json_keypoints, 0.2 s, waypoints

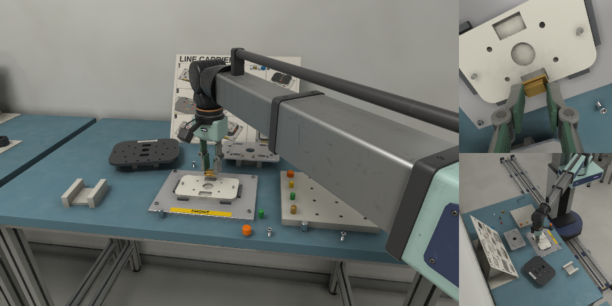R 520 -659 904, 0 0 -100, 93 -36 0, 23. Base. Camera 385 -22 1279, 12 -88 -46, -99 -14 0
{"arm": {"points": [519.4, -658.9, 1024.4, 499.7, -650.8, 904.4, 539.9, -666.6, 904.5]}, "base": [0.0, 0.0, 0.000]}

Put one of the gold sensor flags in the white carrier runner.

{"arm": {"points": [518.8, -658.2, 1008.1, 503.6, -651.7, 888.1, 534.9, -664.1, 888.1]}, "base": [0.2, 0.0, 0.000]}
